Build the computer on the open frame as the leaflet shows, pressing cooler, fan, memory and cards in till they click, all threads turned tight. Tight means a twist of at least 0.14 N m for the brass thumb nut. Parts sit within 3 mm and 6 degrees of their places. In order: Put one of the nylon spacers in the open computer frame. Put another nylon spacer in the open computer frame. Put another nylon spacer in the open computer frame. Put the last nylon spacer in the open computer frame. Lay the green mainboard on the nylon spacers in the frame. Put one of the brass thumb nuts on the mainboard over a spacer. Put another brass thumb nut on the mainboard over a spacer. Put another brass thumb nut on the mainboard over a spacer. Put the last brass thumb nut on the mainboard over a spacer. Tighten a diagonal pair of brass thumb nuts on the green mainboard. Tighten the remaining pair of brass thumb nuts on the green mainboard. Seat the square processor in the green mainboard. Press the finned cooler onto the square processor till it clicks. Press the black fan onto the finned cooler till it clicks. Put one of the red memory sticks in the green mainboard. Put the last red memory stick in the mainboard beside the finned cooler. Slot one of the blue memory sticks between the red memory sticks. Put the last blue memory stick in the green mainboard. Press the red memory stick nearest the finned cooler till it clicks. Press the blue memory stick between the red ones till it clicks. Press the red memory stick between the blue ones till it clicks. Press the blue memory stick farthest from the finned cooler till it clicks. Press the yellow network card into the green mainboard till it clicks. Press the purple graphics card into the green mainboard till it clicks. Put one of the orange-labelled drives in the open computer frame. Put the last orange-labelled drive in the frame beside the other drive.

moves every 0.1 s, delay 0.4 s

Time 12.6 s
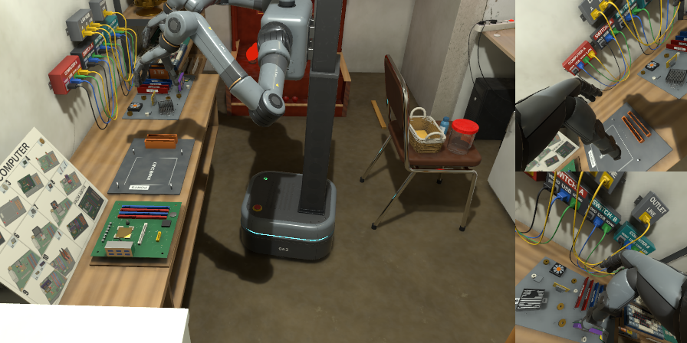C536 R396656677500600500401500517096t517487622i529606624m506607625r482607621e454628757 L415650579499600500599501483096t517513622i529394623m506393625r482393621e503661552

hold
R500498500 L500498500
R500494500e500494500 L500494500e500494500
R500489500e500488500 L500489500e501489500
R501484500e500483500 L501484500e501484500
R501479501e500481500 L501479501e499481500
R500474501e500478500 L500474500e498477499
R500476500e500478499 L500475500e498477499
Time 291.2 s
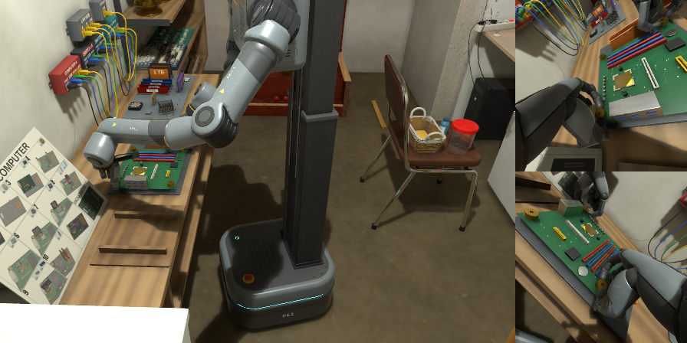C536 R428710568500600500400500491006t516531607i525563608m506544565r487542558e479654657 L384710520499600498527498404006t517469607i525437608m506456566r487459558e469631478

R499500500500465500500t500497500i500503500e477489539 L501501499500465500500t500502500i500497500
R499500500500453500500t503501500i500500501m500500508r500500507 L501501498499452500500t501499500i500501500m500500508r500501507
R499499500500449500500t503507498i499495499m500500507r500500506e462475549 L501501499500449500500t501494498i499506498m500500506r500500506e546517478
R499499500500451500500t504515495i499488495m500500503r500500502 L501500500501452501500t502486495i499513494m500500502r500500502e545523492
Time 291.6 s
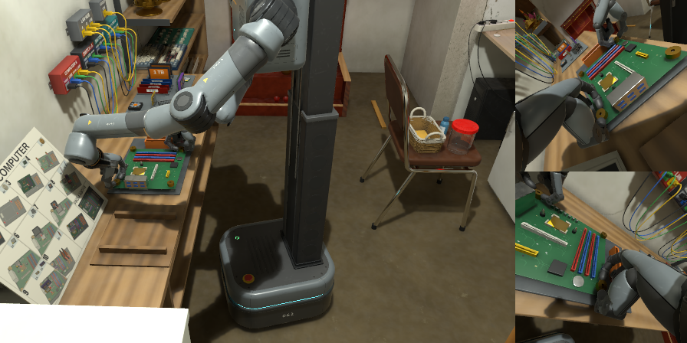C536 R429710568500600500405500531007t514530608i525563608m506544566r487541559e486658644 L383709520499600499487499401008t517470607i525436609m506456567r487459559e458628487

R500499497499458500500t504521490i499483490m500500497r500500497 L500499499501458501500t503481491i499517490m500500497r500500497
R499499498500469500500t503518492i499484491 L500499499501468501500t504483493i499515492r500500497
R500499498500490499500t503516493i499486492m500500497r500500497 L499499499500489501500t504485494i499514493m500500497r500500497
R500499499499510499500t502514493i499487493m500500497r500500497 L499499500500510501500t504487494i499512493m500500497r500500497
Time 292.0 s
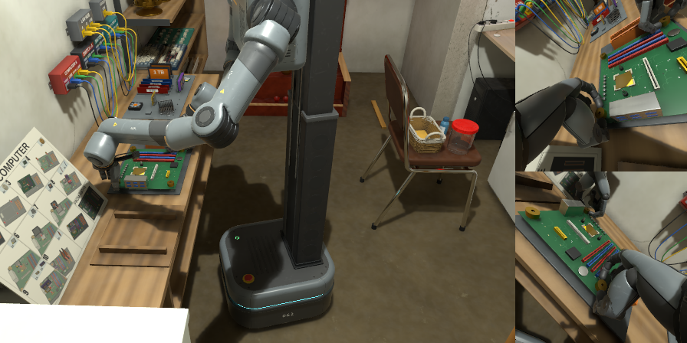C536 R428710569499600501405499470007t517529608i525563608m506543572r487540565e474651662 L384710519500600498547498412007t517470607i526436609m506457573r487460564e474633476

R501500499499530500500t502511495i499490495m500500497e528520482 L499500500499530500500t503490496i499509495m500500497
R501500499500544500500t502508496i499493496m500500497r500501497 L499500500499543499500t503494497i500506496m500500497r500499497
R501500500500551500500t503505497i500495497m500500497 L498500501500550499500t502497499i500504498m500500497
R501500500500554500500t503504498i500497498r500501498e539526449 L499499502501554500500t502498499i500503499
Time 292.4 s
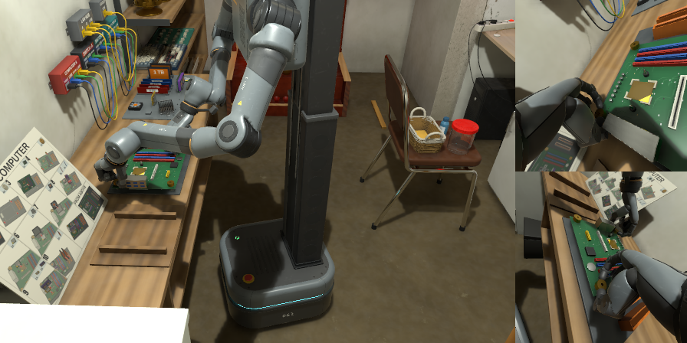C536 R428710568498600501426499433005t517531608i525563609m506543569r487540561e463643671 L384710519499600499579500439004t516468607i525438609m506456569r487460561e485640477

R501500500500548500500t502503499m500501498r500501499 L499498502501547500500t501498499i500502499m500499498r500499499
R501499500500538500500i500498499 L499498502501537500500m500499500r500499500
R501499500501523500500i500497499m500501500 L500498502501523499500r500499501
Lm500500502
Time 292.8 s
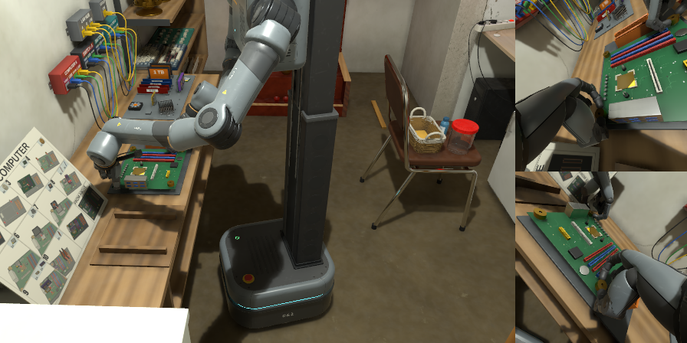C536 R428710568499600500402499482005t516531607i525563609m506543565r487541558e478653659 L384710519499600498536498407005t517469607i525437608m506456566r487459558e471631478

Rt502504499i500496499r500501500 Lt500496498i500504498m500500501
Rt501503499i500498499 Lt500495498i500505498m500500499r500500499
Rt501502499m500500501r500500501 Li500504498
R500500500500499500500t500501500i500499500r500499500 L499499501500499500500t500498499i500501499m500500499r500500499
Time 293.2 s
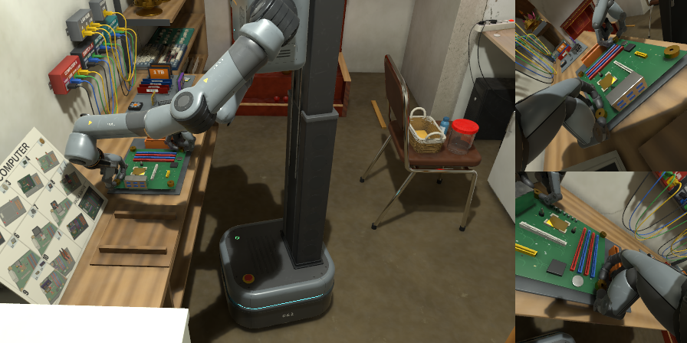C536 R429710568500600500406500535007t516531608i525563608m506544564r487542557e487658643 L384710520499600499483499402007t518469607i525436609m506455564r487458557e457627488

R500500500500498500500t500499500i500501500m500500499 L499500501500498501500t500501500i500499500m500500501r500500501
R500499501500493500500t500499500m500500499 L499500500500494501500i500498500
R500500501500487500500t500498500i500502500 L500500500500487500500t500502500i500498500
R499500500500473500500t500497500i500502500e482492532 L500501499500472499500t500502500i500497500
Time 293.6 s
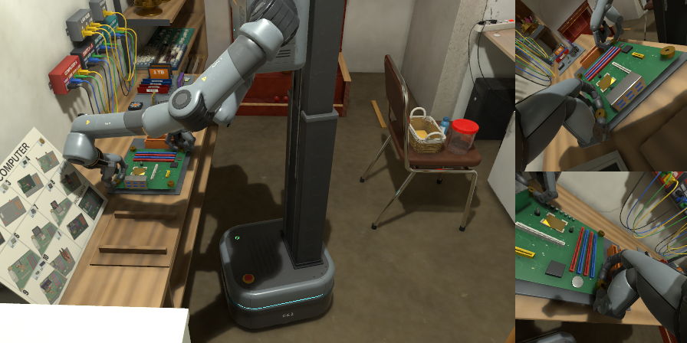C536 R429710569500600501407499537007t516530608i525563609m506545565r486543557e487658642 L384709520499600500481499402007t518470607i525437608m506455564r486458557e456627489

R499500500500457500500t501501500i500499500m500499509r500498507 L500501498500457500500t499500500i500501500m500501509r500502508
R499500500500450500500t502505499i500496499m500499510r500498509 L502501497499450500500t500496499i500503499
R499499499500449500500t501501500i500499500m500500509r500499508e459472546 L503500499500449500500t501488496i499511496m500500505r500501504e548522485
R499499499499454499500t501504498i500497498 L502500500501455501500t503480491i499518490m500500498r500500498
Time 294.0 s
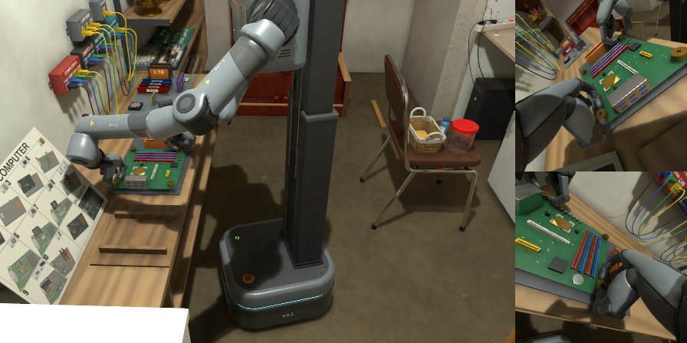C536 R429710568499600501402499522009t516529608i526565609m506545564r487542557e486658646 L383710520499600499497499400010t518472607i526435608m506455565r487457558e459628486

R499499499499463499500t501510495i499491495m500500498r500501499 L500500499501463502500t503481491i499517490e534524507
Rt502517492i499485492r500500497 Li499516491m500500497r500500497
R500499500500502500500t502515494m500500497 L499499499500502501500t505483493i499515492m500500497r500500497
R500500500500522500500t502512495i499488494m500500497r500500497 L498500499499522500500t505486494i499514493m500500497
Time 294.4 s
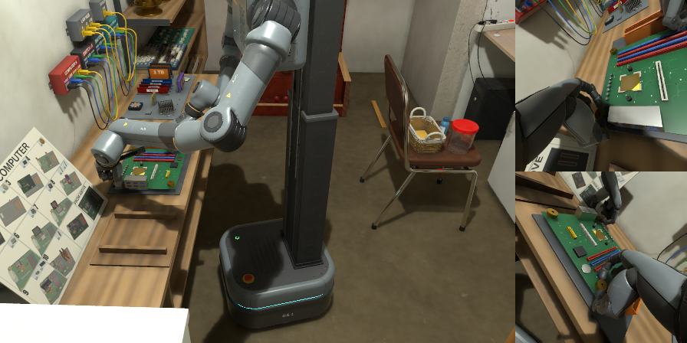C536 R428710568498600501412499452008t517529608i525564609m506544574r487540566e472649665 L384710519500600498563498422006t517469607i525437608m506456573r487459565e476634476

R500500500500538500500t502507497i499492496m500500497r500500497e536525474 L498501499499538500500t504488495i499511494m500500497r500500497
R501500501500548499500t502502499i500497499m500500497 L498501500500548500500t503493497i499507496m500500497
R501501501500553500500m500500497r500500497e540527453 L498500501500553500500t503495498i500506497m500500497r500499498
R501501501500551500500t501502499i500498499m500500499r500500499 L498499502500551500500t502497499i500503499m500500499
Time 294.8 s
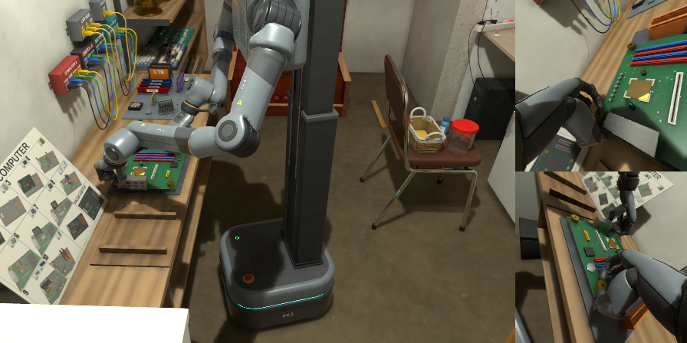C536 R428710568498600500421499438005t517532607i525562608m506544571r487540563e464644670 L384710519499600499574500433005t515468607i525437609m506456569r487459561e485640477

R501500501500541500500t499501500i500499500m500500501r500500501 L499499502501541499500t499499500i500501500m500500502r500500501
R501500501501525500500t499500500i500501500m500500502 L500499502501525499500t498500500i500499500
R501500500501503500500t500499500i500502500 L500499501500504500500t498501500i500499500
R500500500500481500500t500498500i500503500e487495522 L500500500500482500500t499502500i500498500
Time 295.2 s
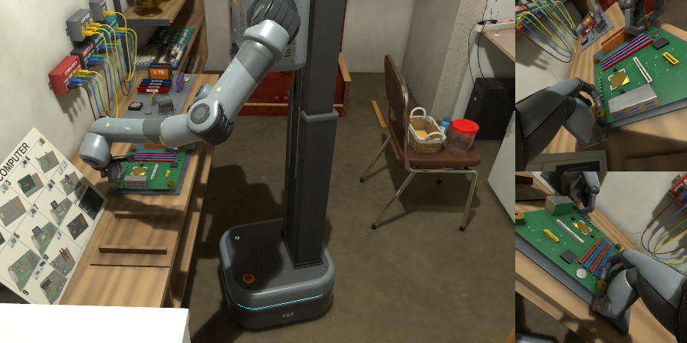C536 R428710568499600500400499504006t517531607i525563608m506544567r487540560e480655656 L384710520498600498514499401006t517469607i525437608m506456565r487459558e468631479

R499500500500461500500t500497501i500503500 L500500499500462500500t499502501i500498500
R498500500500451500500t501502500i500498500m500500506r500500506 L501501498500451500500t502497499i500503499m500500507r500501507
R499499500500449500500t502508497i499492497m500500504r500500504e461474548 L502501499500449500500t502491497i499508497m500500505r500500505e546518481
R499499499500452500500t501500500i500497500m500500504r500500504 L502500500501453500500t501499500i500503500m500500506r500500506e544524496
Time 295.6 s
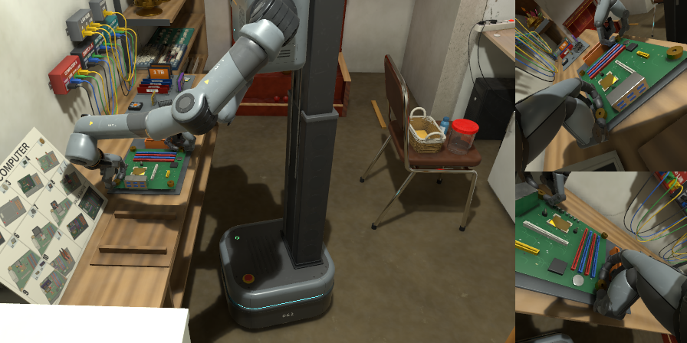C536 R429710568500600500404500526008t516530607i526564609m506544569r487540561e487658644 L383710520498600499492499400008t516470608i526435609m506456567r487459559e459628487

R500499497499459500500t501505498i500496498m500500501r500500501 L501500499501460501500t501496498i499504498m500500502r500500502
R500499499499473500500t502512495i499490495m500500498r500500498 L500500499500472501500t502489495i499510495m500500498r500500498
R500499500499494499500t502517492i499487492m500500497r500500497 L500500500500493501500t503485493i499513493
R500499500500514499500t501512495i499490495m500500497r500500497 L500500501500514500500t503488495i499512494m500500497r500500497
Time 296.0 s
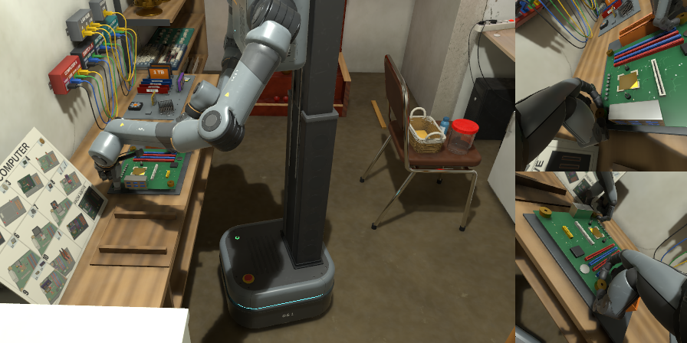C536 R428710568499600501409499458006t517531607i525563608m506544573r487540565e474651663 L384710519500600498557499418006t516469607i525437609m506457572r487460564e475634477

R500499500500533500500t501508497i499492497m500500497r500500497e530522479 L500500501499533500500t502491497i499509496m500500497r500500497
R500500501500545500500t502504499i500496499m500500497r500500497 L500500501499545500500t502496499i500505498m500500497e462480502
R501500502500551500500m500500497r500500497 L500500502500551500500m500500497r500500497
R501500502500553500500t501503499i500498499 L500500503500552499500t501497499i500504498
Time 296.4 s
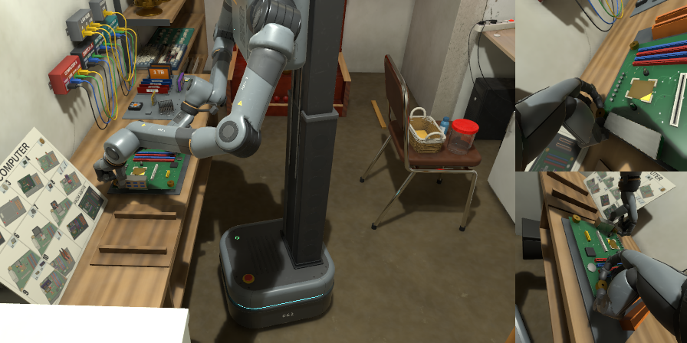C536 R428710568499600500423499436005t517531607i525562608m506544572r487540564e464643671 L384710519499600499577500436006t516469607i525437609m506457571r487460563e485640478

R501500501500545500500t500501499i500499499m500500501r500500501e527517453 L500499502500545499500t500499499i500501499m500500501r500500501
R501500501501532500500t499500500i500500499m500500502r500500502 L500498501500532500500t499500500i500499500
R501500501501511500500t499499500i500501500 L500499501500511500500t499501500i500498500
R500500500500489500500t500498500i500502500 L500500500500490500500t499502500i500498500
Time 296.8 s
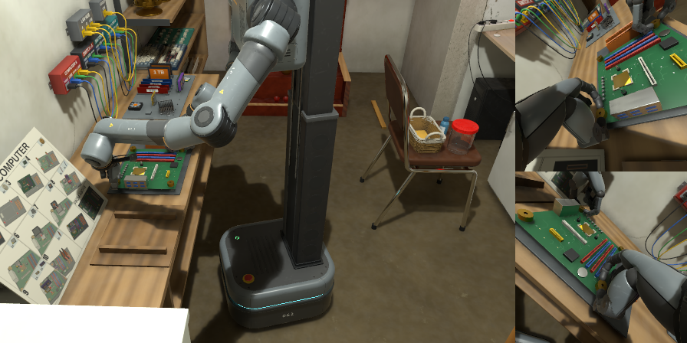C536 R428710568499600500400499497006t517531608i525562609m506544568r487540560e479653658 L383710520498600499521499402006t517469607i525437609m506456568r487460560e470632479

R499500500500468500500t500497500i500503500 L501501499499468500500t500502500i500497500
R499500500500453500500t501500500i500500501m500500505r500500505e470483550 L501501498499453500500t501500500i500502500m500500506r500500506
R500499499500448500500t502504499i500497500 L501500498500449500500t501495499i499504499m500500505r500500505
R499499499500449500500t501501500i500499500m500500504e458472545 L501500499501450500500t502488496i499511496m500500502r500500501e546521489
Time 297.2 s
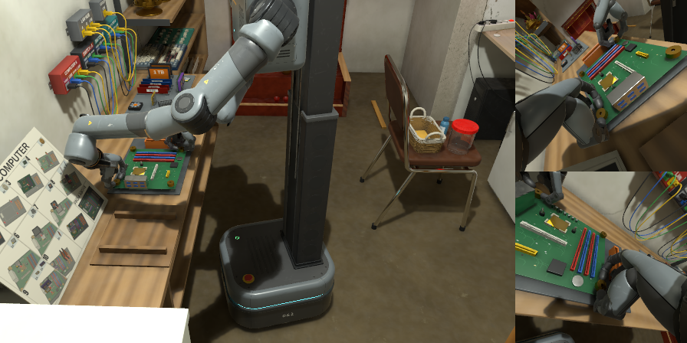C536 R429710568500600500405500530008t516529608i525563608m506544570r487540562e487658644 L383710520499600500488500401008t517470607i526435609m506456569r487460561e458628488

R500499498499456500500t501503499i500497499 L500500500501457501500t503483493i499515492m500500497r500500497
R501499497499466500500t501507497i500493497m500500498r500500498 L500499499501465502500t503486494i499513493
R500499499500485499500t501512495i499489495m500500497r500500497 L500499499500484501500i499512494m500500497r500500497
R500499500500506499500t501509496i499492496m500500497 L499499500500505501500t502488495i499511494m500500497r500500497
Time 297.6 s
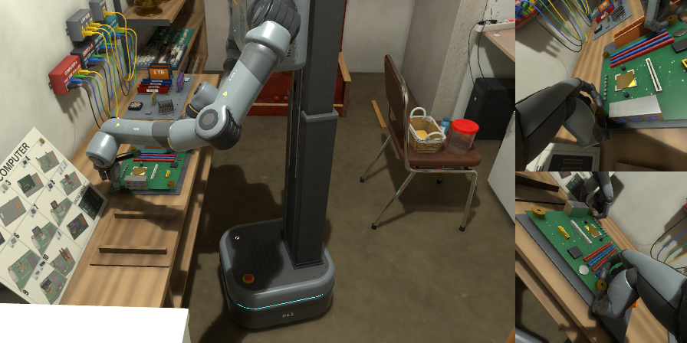C536 R428710569499600501406499465008t517529607i525563609m506544574r487540566e476652661 L384710519500600498551498414006t517469607i526436609m506457574r487460566e473633477

R501500500499526500500t501504499i500497498m500500497r500500497e524517485 L499500500500526500500t502491496i499509495m500500497e479485494
R501500501500540500500t501502499m500500497r500500497 L499500501499541500500t502494497i500507496m500500497r500500497
R501500501500549500500i500498499m500500497 L499500502499550500500t502496498i500505497m500500497
R501500501500554500500m500500497r500500497e541525450 L499499502500554500500t502497499i500503499m500500497r500499498
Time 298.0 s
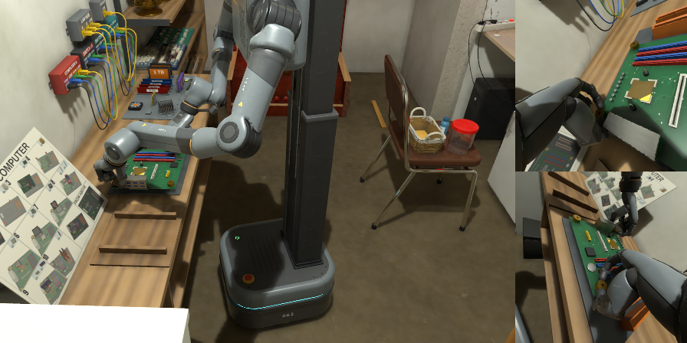C536 R428710568499600500425499434005t517531607i525562608m506544572r487540564e464644671 L384710519500600499578500438004t517468607i525437609m506457570r487460562e485641478

R501500501500549500500t501501500i500499500m500500499r500500499 L499498503501549500500t500498500i500501500m500500499r500499500
R501500501501539500500t500501500i500500501m500500502r500500501 L500498503501539500500t499499500i500500501m500500502r500500501
Rt500499500i500501500r500500502 Lt499500500i500499500
R501500500501499501500t500498500i500502500 L500499501500499499500t499501499i500499499r500501501
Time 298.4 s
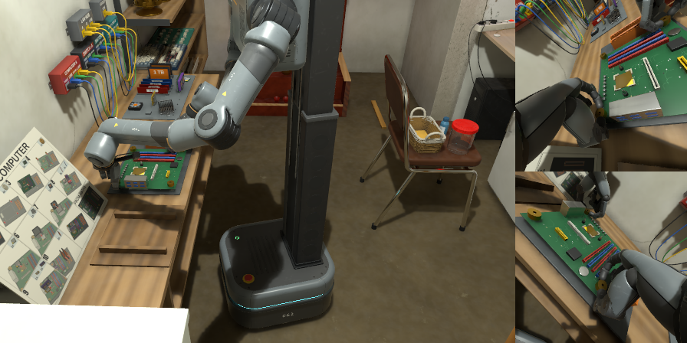C536 R428710568500600500401500488006t516531607i525563608m506544569r487540561e478653660 L384710519499600498529498404005t517468607i525437608m506457566r487460558e473634478

R500500500500477501500t500497500i500503499 L500500500500477499500t499502499i500498499
R499499500500458500500t501498500i500501500m500500503r500500503e473487546 L501500499500459500500t500502500i500499500m500500503r500500503
R499499500500450500500t502503499i500497499m500500505r500500505 L501501498500451500500t501497500i500502500m500500507r500500507
R499499500500450500500t502512496i499489496m500500502r500500502 L502501498500450500500t502490497i499509497m500500505r500500505
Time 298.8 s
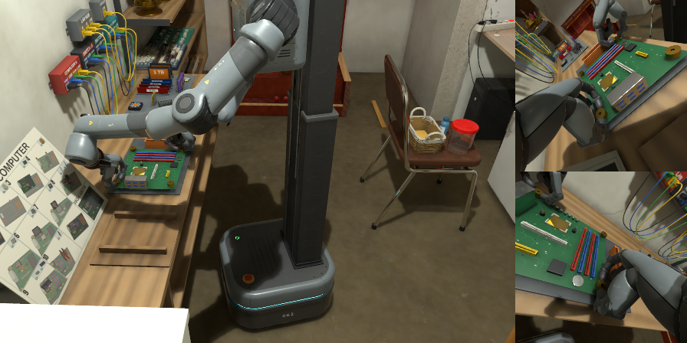C536 R429710568500600500405500532007t516530607i525564609m506544570r487540561e488658643 L383710520498600499487499401007t517470608i526436609m506457567r487459559e459629488

R499500499500455499500t501502500i500498500m500500502r500500502e460473537 L501500499500455501500t503483493i499516492m500499500r500499500
R499499499500461499500t501509497i499491496m500500499r500500499 L501500500501462501500t503481491i498518490m500500497r500500497
R499499500499474499500t503517493i499484491m500500497r500500497 L500499500501475501500t504484492i499516491m500500497r500500497
R500500500499495500500t502517492 L499499499500495501500t505485493i499514492m500500497r500500497
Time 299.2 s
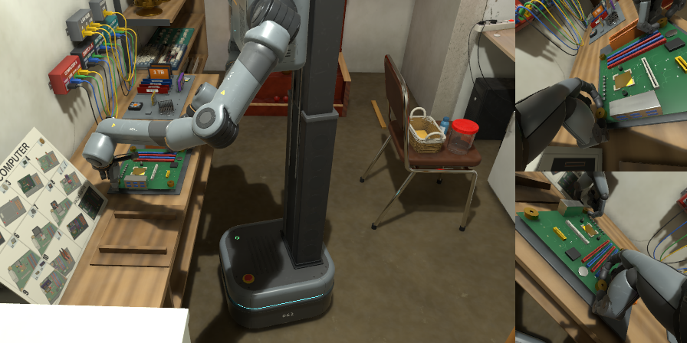C536 R428710568499600501404499473008t517529607i525564608m506544574r487540565e479653659 L384710519500600498545499410007t517470607i526435609m506457572r487460564e471633478

R500500500500516500500t502516493i499485491m500500497r500500497 L499500500499516501500t505488494i499512493m500500497
R500500500500534500500t502513495i499487493m500500497r500500497e531522478 L499500500499534500500t504492497i500508496m500500497r500500497e472482496
R500501501499544500500t502510496i499489494m500500497 L498500501500544499500t503495498i500505497m500500497r500499497
R500501501499550500500t502508497i499491496m500500497r500500497 L498500502500550500500t503496499i500505498m500500497
